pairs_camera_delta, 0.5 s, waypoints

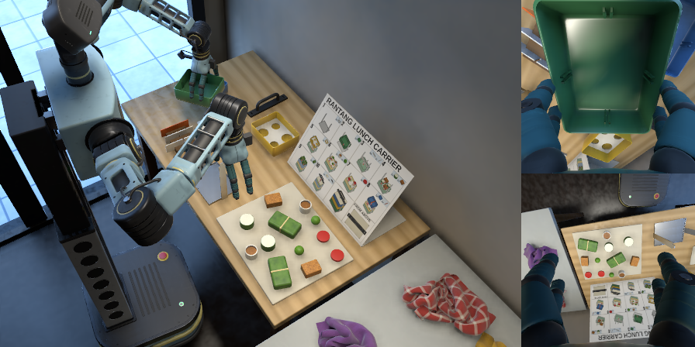R -70 -2 1380, 0 62 78, -41 -71 57, 112, tips 19 -66 131, 19 66 131, -19 66 131, -19 -66 131. L -202 -322 1973, 0 63 78, 37 -73 58, 112, tips 19 65 130, 19 -68 130, -19 -68 130, -19 66 130. Base. Camera 2312, 0 -63 -78

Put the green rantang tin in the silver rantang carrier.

R: position x=+5 y=-2 z=+3 rotation rx=-0.2 ry=-0.3 rz=+0.2 | L: position x=+3 y=-1 z=+3 rotation rx=-0.2 ry=-0.3 rz=+0.2 grip=-10 thumb thumb_x=+0 thumb_y=-15 thumb_z=+4 index index_x=+0 index_y=+26 index_z=+6 middle middle_x=+0 middle_y=+26 middle_z=+6 ring ring_x=+0 ring_y=-23 ring_z=+5 | base forward=+2 left=+0 turn_left=+0.0
